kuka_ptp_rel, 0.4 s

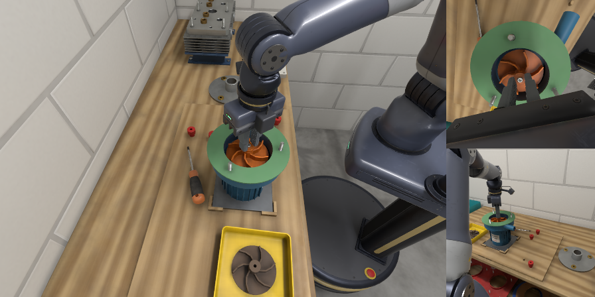R joints -49 36 71 0 73 -105, 392 382 198, 1 1 -100, -44 -90 -1, 19. Torso joints 518. Base. Camera 262 693 596, 33 -52 -78, -85 -53 0

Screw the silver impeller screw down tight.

PTP_REL {A1 -0.09, A2 0.08, A3 -0.21, A4 -0.18, A5 0.40, A6 -13.86}
GRIP(0.0)
